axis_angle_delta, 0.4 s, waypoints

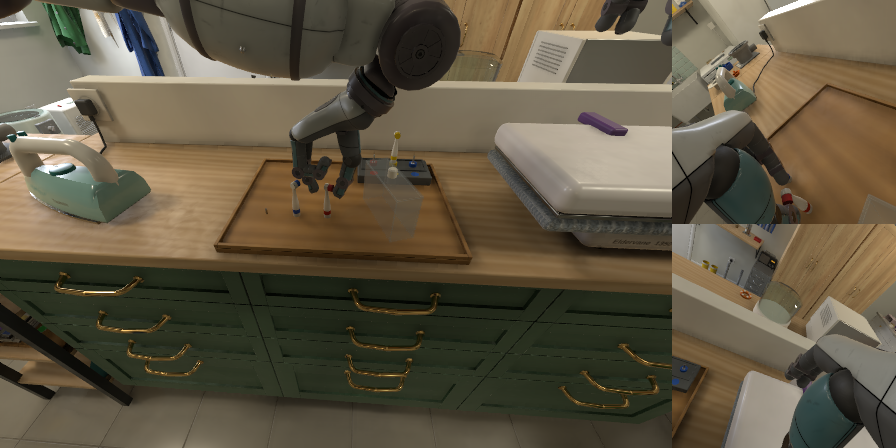R 730 -185 321, 0 0 -100, 100 0 0, 119, tips 21 -14 152, 30 130 154, 6 130 155. L 642 172 83, -1 0 -100, 0 -100 0, 14, tips 21 -34 153, 23 -82 155, 8 -54 93. Camera 258 27 341, 73 24 -65, 31 -95 0

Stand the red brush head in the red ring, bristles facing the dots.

right position: 0.0 0.0 0.0
left position: 0.0 0.0 0.0; rotation: 0.20 -0.78 0.59 0.8; gripper: 0.5; thumb: 0.0 -0.5 0.0; index: 0.1 0.8 0.0; middle: 0.0 0.0 0.0
